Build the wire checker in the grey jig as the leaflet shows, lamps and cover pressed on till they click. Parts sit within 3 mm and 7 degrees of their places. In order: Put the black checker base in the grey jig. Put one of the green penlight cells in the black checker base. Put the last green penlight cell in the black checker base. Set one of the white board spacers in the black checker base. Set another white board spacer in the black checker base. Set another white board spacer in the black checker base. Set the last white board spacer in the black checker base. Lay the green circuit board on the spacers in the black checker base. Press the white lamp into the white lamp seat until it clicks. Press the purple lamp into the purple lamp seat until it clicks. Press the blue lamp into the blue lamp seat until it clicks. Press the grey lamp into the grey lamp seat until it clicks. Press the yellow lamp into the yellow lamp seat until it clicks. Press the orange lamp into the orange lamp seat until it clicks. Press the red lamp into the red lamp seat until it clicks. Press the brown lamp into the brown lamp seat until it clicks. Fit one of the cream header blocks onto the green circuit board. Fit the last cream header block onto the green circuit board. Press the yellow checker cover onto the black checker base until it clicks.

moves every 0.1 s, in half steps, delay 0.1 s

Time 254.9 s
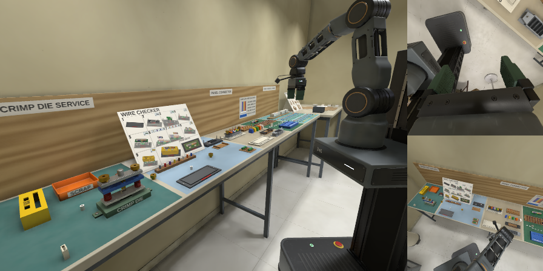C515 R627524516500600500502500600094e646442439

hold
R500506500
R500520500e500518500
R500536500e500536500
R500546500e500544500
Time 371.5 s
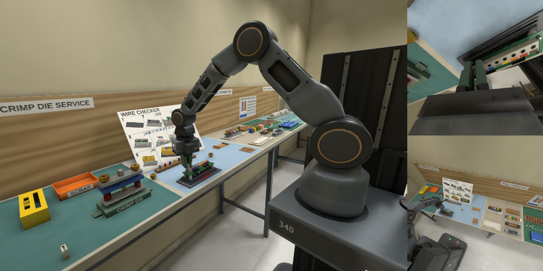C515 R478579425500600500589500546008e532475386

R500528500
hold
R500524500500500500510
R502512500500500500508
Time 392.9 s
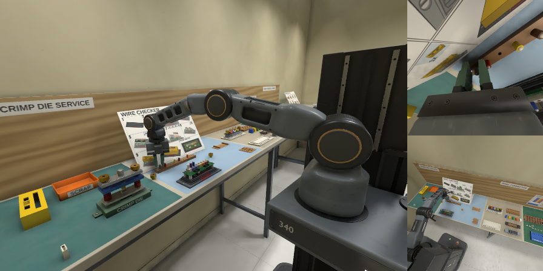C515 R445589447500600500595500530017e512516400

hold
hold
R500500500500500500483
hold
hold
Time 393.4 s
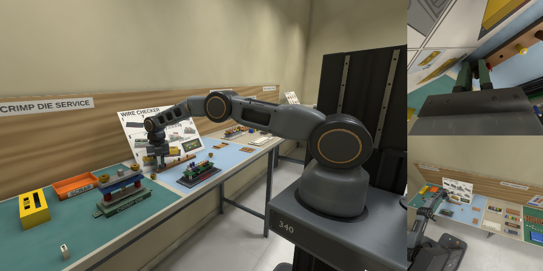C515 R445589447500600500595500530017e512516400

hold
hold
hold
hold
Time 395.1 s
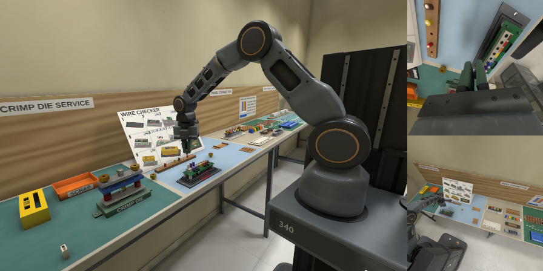C515 R481568435499600501598501481008e537472388

R513512496
R504508501
hold
R498502500
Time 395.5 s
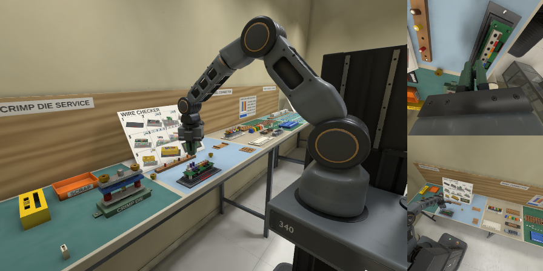C515 R483569434500600501597500478008e537472388

hold
hold
hold
R517508495
R533518491
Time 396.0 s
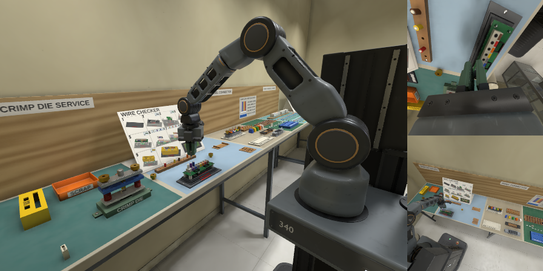C515 R484570434500600501598500478008e538472388

R525526494
R506530497502500500500
R498532500
R500530500
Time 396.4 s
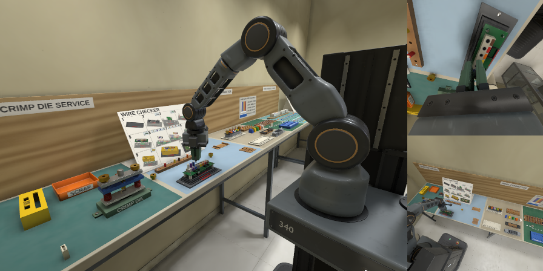C515 R487577433500600501598500478008e537473389

R500526500
R500522500
R500524500
R500530500
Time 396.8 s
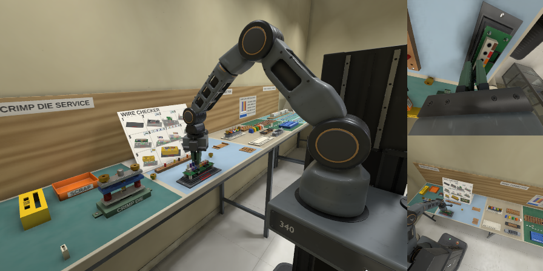C515 R488579433500600501598500478008e536474390

hold
R500524498500500500510
R500512498500500500508
R500500498
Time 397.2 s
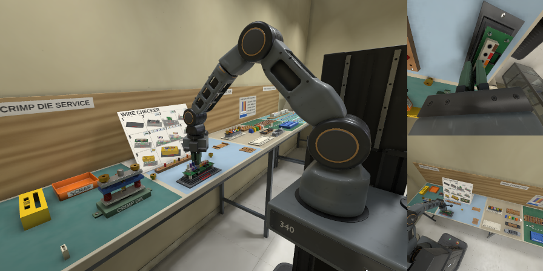C515 R488580433500600500598501478011e536474390

R500496500
R502496500502500500500
hold
hold
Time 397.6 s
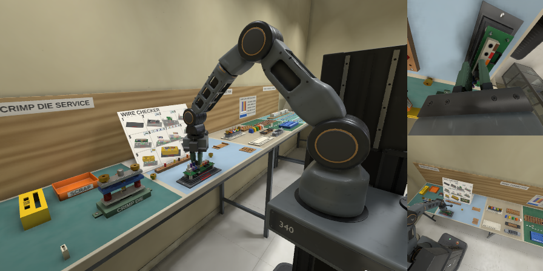C515 R488580433500600501598500478016e536474390

hold
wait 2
R500482500
R498466502500498500500
R484462515500490500500
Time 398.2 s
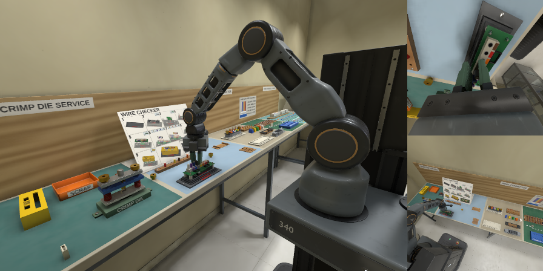C515 R488577433500600501598500478016e537472389

R469466531500480500500
R461478537500472498500
R461488537500468500500
R459494537500466500500
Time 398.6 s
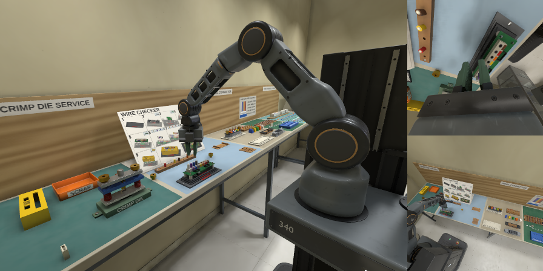C515 R481571439500600501600500495016e534476392

R456496542500466500500
R454498544500468500500
R455500544500468500500
R460502539500468500500
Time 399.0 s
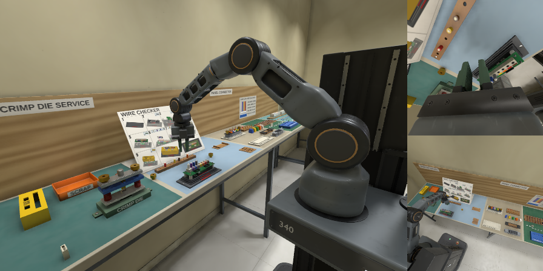C515 R471570449500600501598500520016e528486397

R463504536500468500500
R463512536500472500500
R465522534500478500500
R477528522500488500500
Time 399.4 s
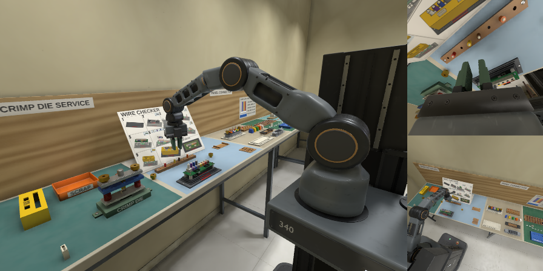C515 R464571456500600500592500540016e524495402

R491526508500496502500
R498518502500498502500
R500510500
R498504500
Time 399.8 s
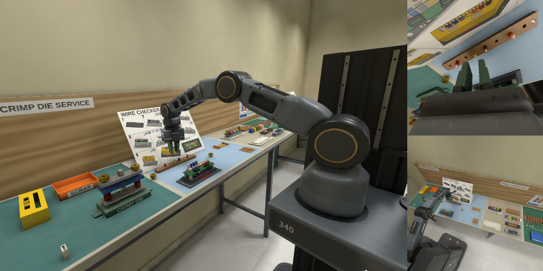C515 R460577459500600500589500546016e521502404

R500502500
hold
hold
hold
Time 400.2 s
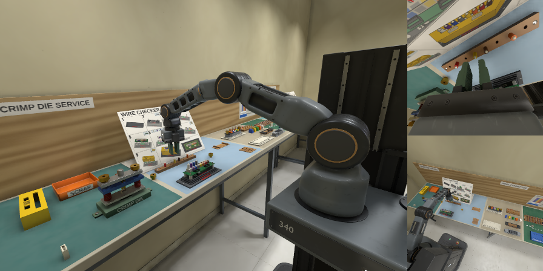C515 R460578459500600500589500546016e521502404

R494518511
R489534520
R491538518
R496532511
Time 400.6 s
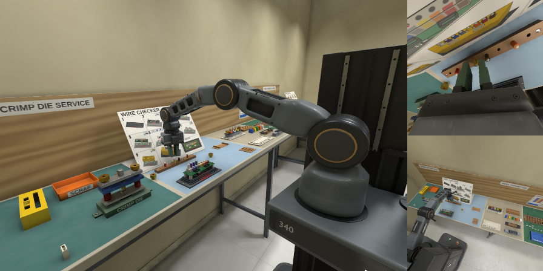C515 R459583462500600500589500546016e519510407

R499532504
R498530502
R500518500
hold
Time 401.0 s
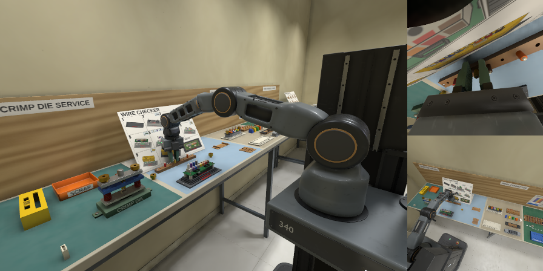C515 R459589463500600500589500546016e518514407

hold
R500498500500500500483
hold
hold
hold
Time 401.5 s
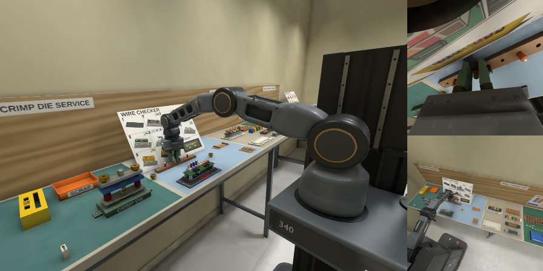C515 R459589463500600500589500546009e518514407

hold
hold
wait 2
R500486500
R502470498500502500500
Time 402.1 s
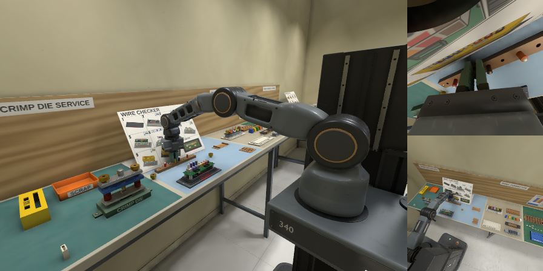C515 R459589463500600500589500546008e519513407

R514458488500514500500
R524456476500528500500
R530458471500534500500
R529464469500536498500
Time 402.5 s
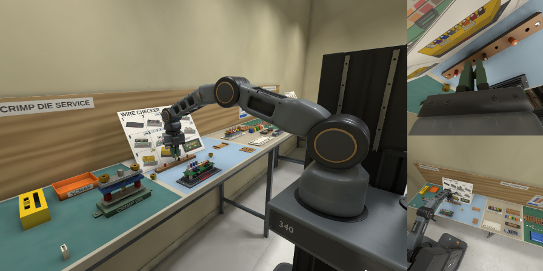C515 R462580459500600500594500533008e522500404

R529468469500538498500
R529468469500538500500
R533470466500536500500
R535470464500536500500
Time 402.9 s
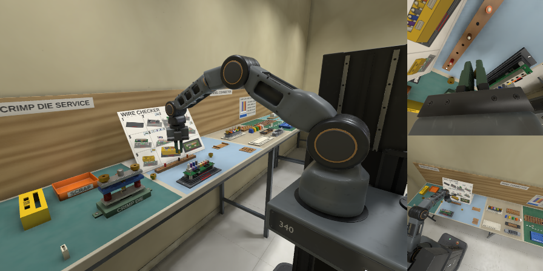C515 R469573452500600501600500504008e528487398

R535470464498538500500
R535468464498538500500
R537470464500536498500
R537470464500536498500
